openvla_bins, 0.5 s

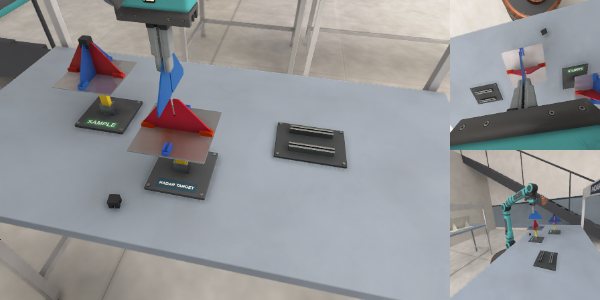R -100 -145 493, -2 70 71, -98 -15 12, 2. Base. Camera 557, 1 -69 -72

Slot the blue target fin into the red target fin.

127 135 135 128 128 128 1 128 128 128
